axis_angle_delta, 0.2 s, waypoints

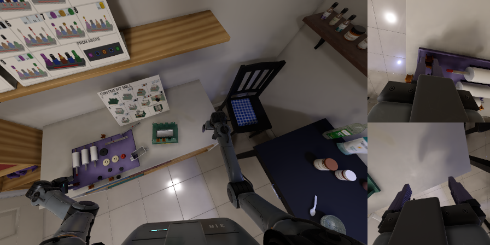R 469 -208 117, 0 0 -100, 0 -100 0, 94. L 169 725 38, 0 0 -100, 96 29 0, 18. Base. Camera 216 -3 940, 36 -2 -93, -6 -100 0

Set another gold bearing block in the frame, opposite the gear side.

right position: 0.0 0.0 0.0
left position: 0.0 -0.1 1.8; gripper: 0.0
base: 0.0 0.0 0.0
